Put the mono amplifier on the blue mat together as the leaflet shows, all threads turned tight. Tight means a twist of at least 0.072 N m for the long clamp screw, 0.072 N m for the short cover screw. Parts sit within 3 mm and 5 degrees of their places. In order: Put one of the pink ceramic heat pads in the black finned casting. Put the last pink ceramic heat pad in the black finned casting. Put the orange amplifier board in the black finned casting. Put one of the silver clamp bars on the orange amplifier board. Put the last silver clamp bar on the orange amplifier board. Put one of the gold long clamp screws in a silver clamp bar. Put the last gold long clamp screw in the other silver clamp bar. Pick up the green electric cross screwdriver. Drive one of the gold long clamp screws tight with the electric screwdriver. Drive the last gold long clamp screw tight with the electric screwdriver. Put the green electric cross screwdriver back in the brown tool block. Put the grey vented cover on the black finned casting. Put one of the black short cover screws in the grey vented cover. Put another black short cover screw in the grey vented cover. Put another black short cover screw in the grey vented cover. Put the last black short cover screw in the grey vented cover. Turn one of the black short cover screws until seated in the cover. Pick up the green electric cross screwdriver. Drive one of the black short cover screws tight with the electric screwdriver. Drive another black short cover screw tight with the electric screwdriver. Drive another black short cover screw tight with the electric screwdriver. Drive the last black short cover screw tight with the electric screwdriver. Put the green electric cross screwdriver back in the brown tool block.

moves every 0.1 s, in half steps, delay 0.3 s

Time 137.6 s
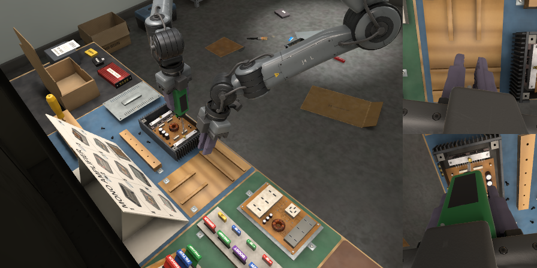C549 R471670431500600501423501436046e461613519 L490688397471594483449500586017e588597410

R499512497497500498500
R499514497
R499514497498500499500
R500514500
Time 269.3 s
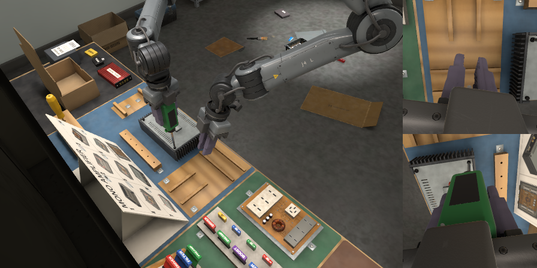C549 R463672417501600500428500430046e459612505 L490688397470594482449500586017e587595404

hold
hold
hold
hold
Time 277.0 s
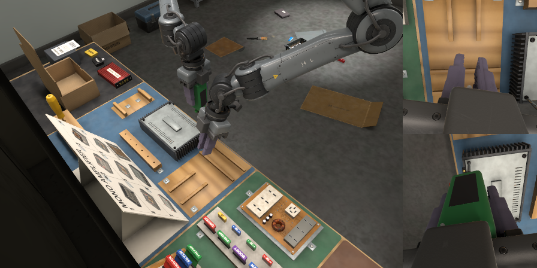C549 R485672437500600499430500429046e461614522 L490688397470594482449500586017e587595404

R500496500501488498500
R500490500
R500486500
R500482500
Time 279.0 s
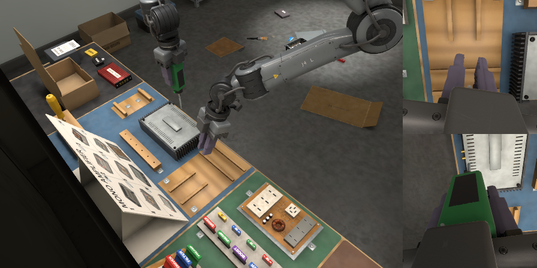C549 R465667459501600499430500428046e466610545 L490688397470594483449500586017e587595404

R480498523500502500500
R490498510
hold
hold
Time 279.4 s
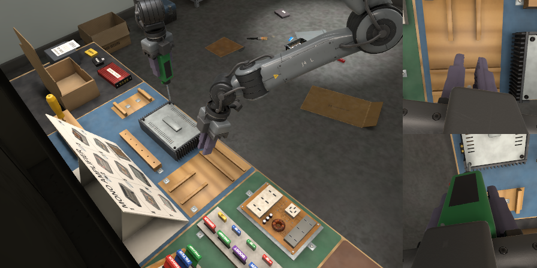C549 R455667471501600499429500430046e472605556 L490688397470594483449500586017e587595404

hold
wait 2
R501502498
R501506498
R502506501
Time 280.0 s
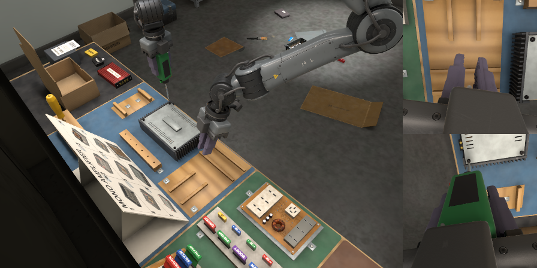C549 R454667472501600499428500430046e472605557 L490688397470594483449500586017e587595404

R502506501
R500510500
R500512500
R500512500
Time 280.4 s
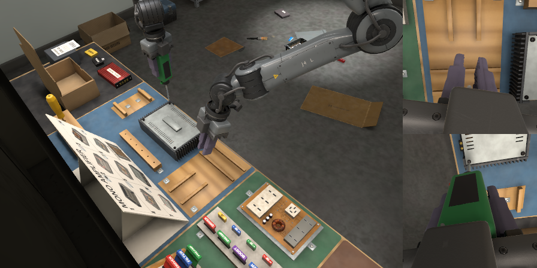C549 R455669472501600499428500430046e471605557 L490688397470594482449500586017e587595404

R500512500
hold
R502510501
hold
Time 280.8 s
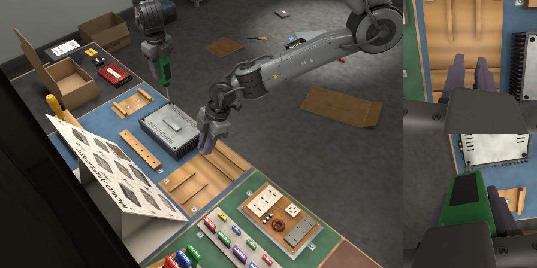C549 R454671471501600499428500430046e467605558 L490688397470594483449500586017e587595404

hold
hold
hold
R501510503
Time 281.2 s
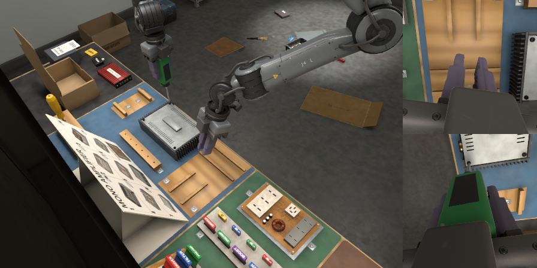C549 R455671471501600499428500431046e468605557 L490688397470594483449500586017e587595404

hold
hold
R502510501502500501500
hold
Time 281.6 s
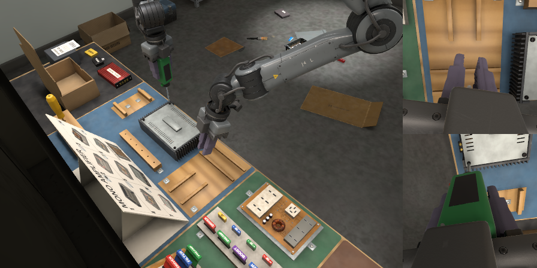C549 R455671471501600499429500430046e467605558 L490688397470594482449500586017e587595404

hold
hold
hold
hold
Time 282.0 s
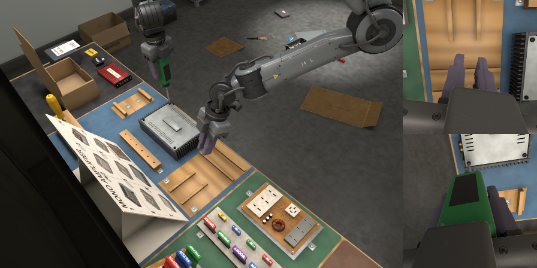C549 R455671471501600499428500431046e468605557 L490688397470594482449500586017e587595404

R501510503
hold
hold
hold
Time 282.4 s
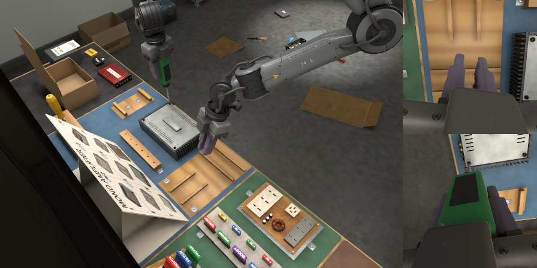C549 R455671471500600499428500431046e468605557 L490688397470594482449500586017e587595404

hold
hold
hold
hold
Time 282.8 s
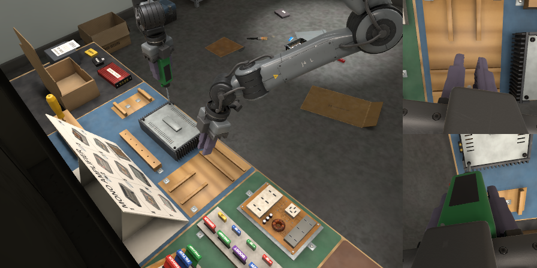C549 R455672471501600499428500430046e466605558 L490688397470594482449500586017e587595404

R501510503
hold
hold
hold
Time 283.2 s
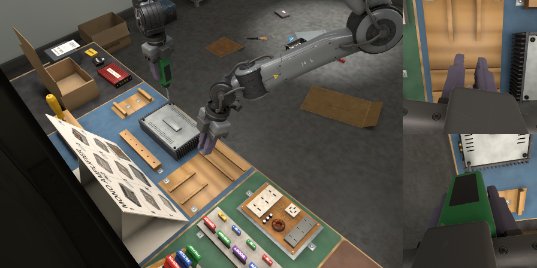C549 R455672471501600499429500430046e465605558 L490688397470594482449500586017e587595404

hold
hold
hold
hold
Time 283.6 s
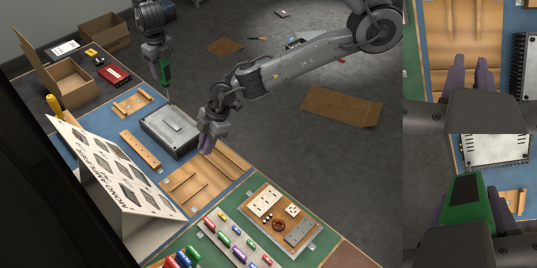C549 R455672471501600499429500429046e467605557 L490688397470594482449500586017e587595404

hold
hold
R501504503500500500500
R501500503500496500500
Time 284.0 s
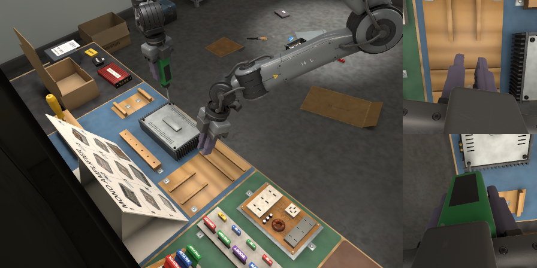C549 R455672471501600499430500429046e467605557 L490688397470594482449500586017e587595404

R499498502502492501500
R500496500503488499500
R500490500
R501486503500496500500
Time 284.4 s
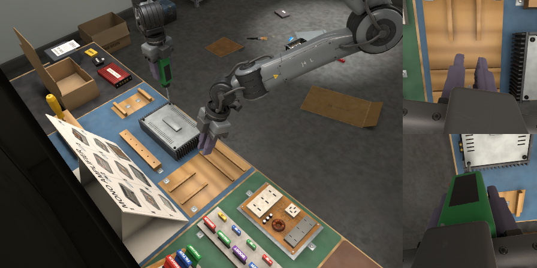C549 R455672471501600498431499427046e466605558 L490688397470594482449500586017e587595404

R502482501
R501480498500500500500
hold
hold
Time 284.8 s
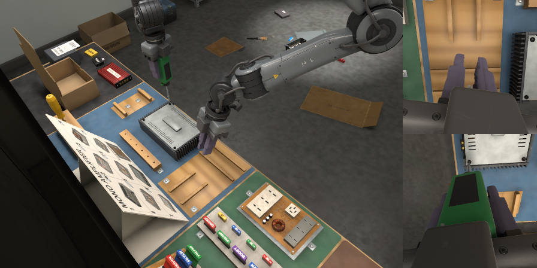C549 R455670472501600499435500424046e469605557 L490688397471594483449500586017e587595404

R499498502
hold
R499498497
R490498490500502500500
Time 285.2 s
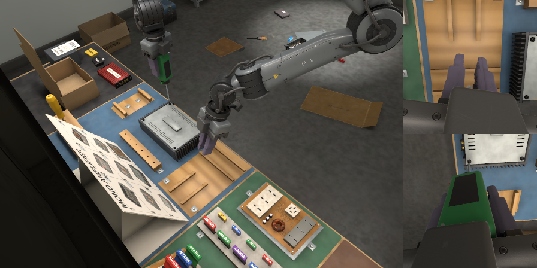C549 R455668471501600499435500424046e472605556 L490688397470594483449500586017e587595404

R476498477
R451498456500506500500
R431496438500508500500
R423494429500508500500
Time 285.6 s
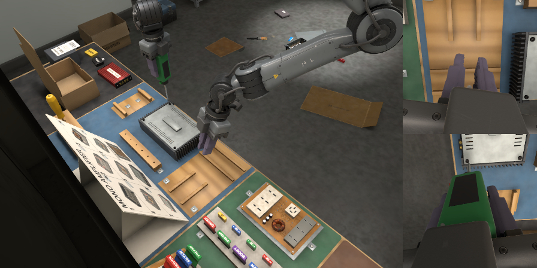C549 R453668470501600499434500425046e473605555 L490688397470594483449500586017e587595404

R427496434499508502500
R443496450499506502500
R466496471499504502500
R485498487
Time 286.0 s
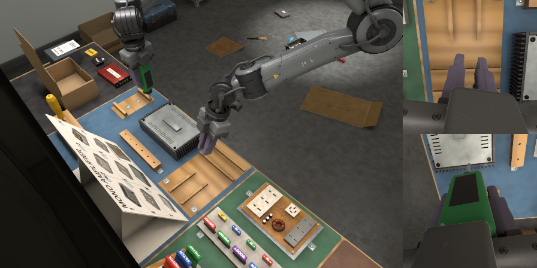C549 R436668455501600499430500429046e474611533 L490688397471594482449500586017e587595404

hold
hold
hold
R502502501499500497500
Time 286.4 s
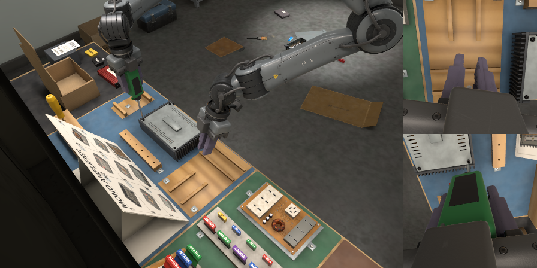C549 R432667451500600499428499430046e471612529 L490688397470594482449500586017e587595404

R502506501
R503506499
R500506500
R500508500
R500512500
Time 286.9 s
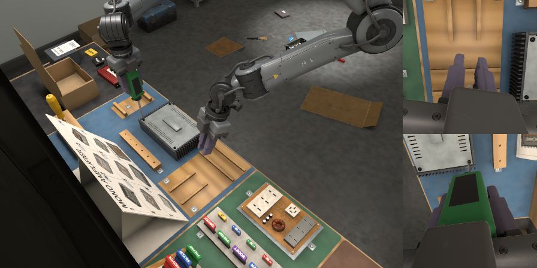C549 R432668451502600499428500430046e472612529 L490688397471594482449500586017e587595404

R500514500
R499512502
R502510501
hold
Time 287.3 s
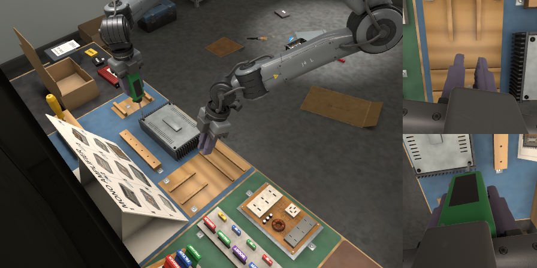C549 R432671451501600499428500430046e470612530 L490688397470594483449500586017e587595404

R503510502
hold
hold
hold
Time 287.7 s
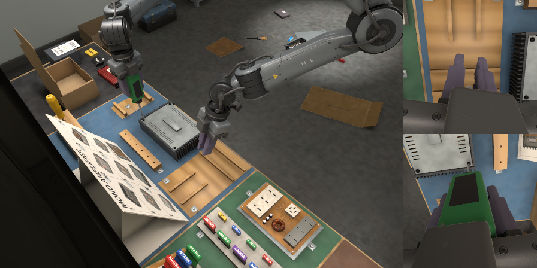C549 R432671451501600499428500430046e469612530 L490688397470594483449500586017e587595404

hold
hold
hold
hold
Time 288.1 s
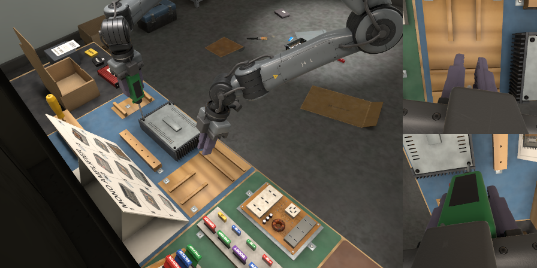C549 R432671451501600499428500430046e469612530 L490688397470594483449500586017e587595404

hold
R502510501499500497500
hold
hold
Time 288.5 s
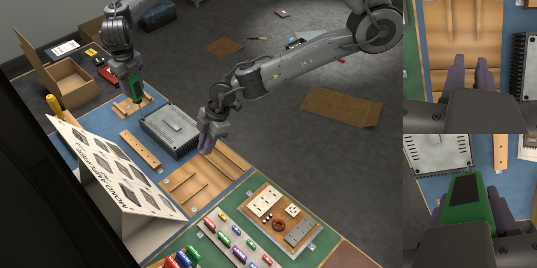C549 R432671451501600499428500430046e469612530 L490688397470594482449500586017e587595404

hold
hold
hold
hold
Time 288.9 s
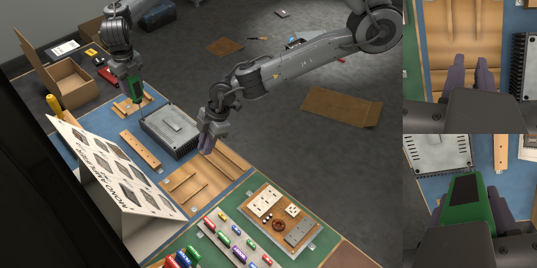C549 R432672451502600499428500430046e469612529 L490688397470594483449500586017e587595404

hold
R503508502
hold
R503508502
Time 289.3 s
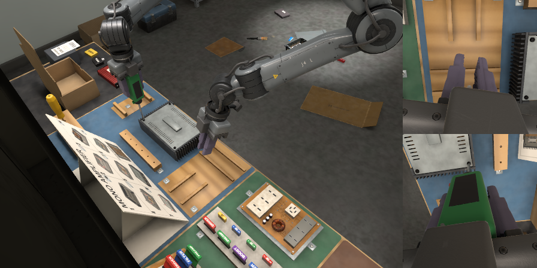C549 R432672451502600499428500430046e469613529 L490688397470594483449500586017e587595404

hold
hold
R503508502
hold
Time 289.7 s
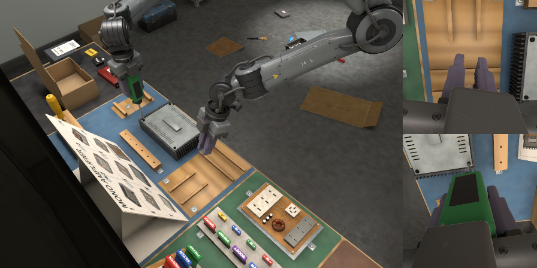C549 R432672451502600499428500430046e469612530 L490688397470594483449500586017e587595404

hold
hold
R503508502
hold
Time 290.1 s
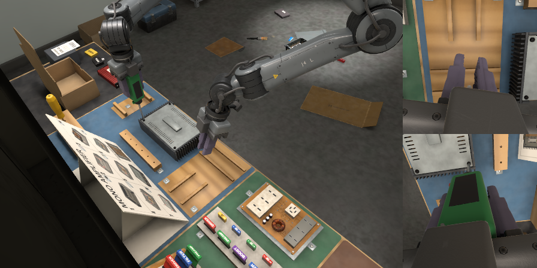C549 R432672451502600498428500430046e469612530 L490688397470594483449500586017e587595404

hold
hold
hold
hold
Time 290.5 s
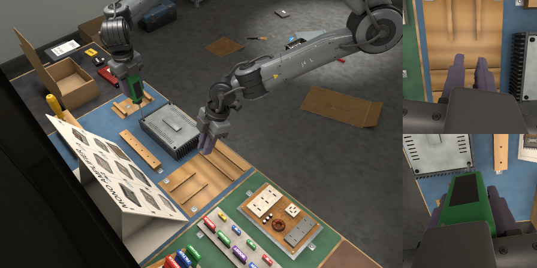C549 R432672451501600498429500430046e469612530 L490688397470594482449500586017e587595404

hold
hold
R503504502501502498500
R502500501500498500500
